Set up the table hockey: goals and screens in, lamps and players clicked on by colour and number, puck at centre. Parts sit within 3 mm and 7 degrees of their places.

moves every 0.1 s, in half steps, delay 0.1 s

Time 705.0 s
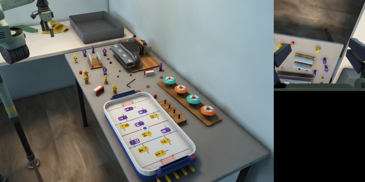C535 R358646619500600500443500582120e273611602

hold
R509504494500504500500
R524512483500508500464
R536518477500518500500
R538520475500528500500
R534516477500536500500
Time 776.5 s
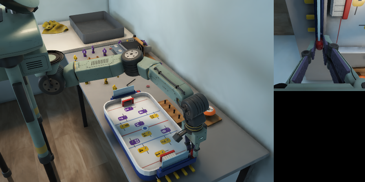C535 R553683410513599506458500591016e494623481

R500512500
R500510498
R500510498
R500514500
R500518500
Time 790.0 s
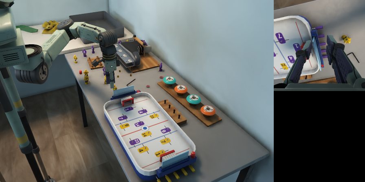C535 R465670511501600500476500597034e403623575

hold
hold
R488500518
R474500537
R454504564500502500500e418516519
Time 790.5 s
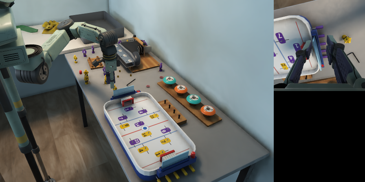C535 R465670512500600500476500597034e402623575

R442508580500506500500e386492515
R433510592500506500500e369494509
R433510594500506500500e374514504
R433512594500508502500e377514494
R433510594500508502500e379496482
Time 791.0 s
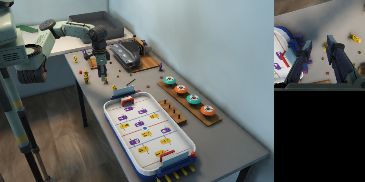C535 R450671533501600500479500598034e373625579

R433508594502506500500e389502476
R433510594502506500500e401520475
R432512596502506502500e407506468
R432510596500506502500e410490462
R430508596502506500500e422496461
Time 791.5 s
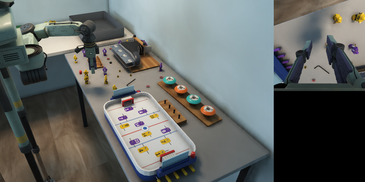C535 R433674557500600500486500599034e345628573

R433510594502508500500e433514467
R433514594502508500500e445522470
R435518592502506500500e454522474
R433528592502506502500e460524475
R439540585502506502500e469528481
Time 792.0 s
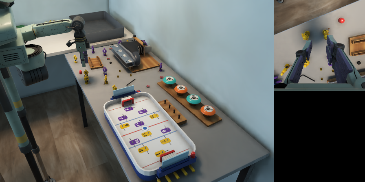C535 R415678582501600500492500600034e327631564

R453556566500506500500e478534487
R470564547e486532491
R484560525502502500500
R494540511
R500520502
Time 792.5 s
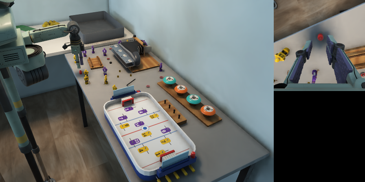C535 R404692598500600500496500600034e322640561

hold
hold
hold
hold
R500514500
R500530500
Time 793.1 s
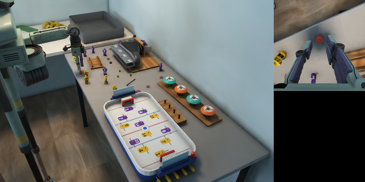C535 R404693598500600500496500600034e322640561

R500540498
R500538500
R500528500
R500518500
hold
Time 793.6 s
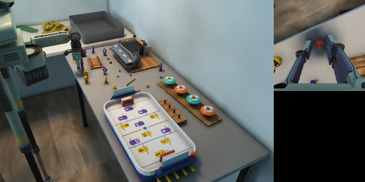C535 R404702598500600500496500600034e322645560

hold
hold
R500500500500500500466
hold
hold
hold
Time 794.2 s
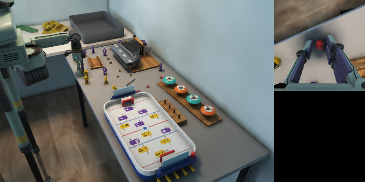C535 R404703598500600500496500600029e322645560

hold
hold
hold
hold
R500488500
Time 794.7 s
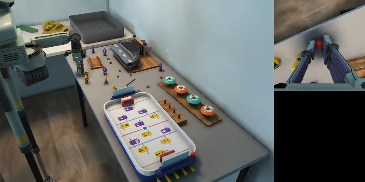C535 R404703598500600500496500600016e322645560

R500468500
R510444492e507466506
R529422480500498500500e517454516
R551418464500494502500e532452523
R569430447498490502500e544460532
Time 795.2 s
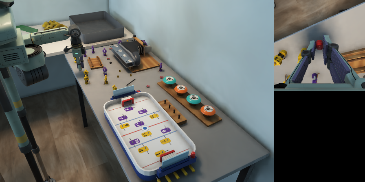C535 R408690595500600500495500600016e325637563

R579450437498490500500e554468534
R588460433500490500500e561468538
R590472431500488500500e572476538
R592474432498488500500e580472536
R591476429498488498500
